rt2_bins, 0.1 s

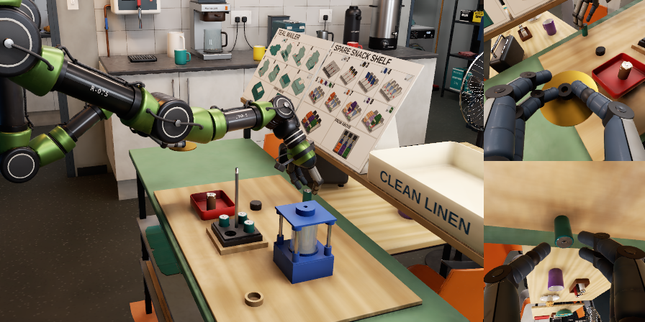R 804 -45 74, 31 16 -94, -28 96 7, 35, tips 0 -26 145, 12 25 147, -12 26 146. L 498 182 173, 84 -31 -44, -47 -82 -33, 19, tips 0 17 146, 12 -24 147, -12 -13 145. Base. Camera 166 -1206 644, 33 87 -35, 94 -35 1

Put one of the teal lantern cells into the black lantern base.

0 128 128 125 128 128 128 184 128 127 129 128 129 129 128 128 128 128 128 128 128 128 128 247 128 128 128 128 128 128 128 128 128 128 128 128
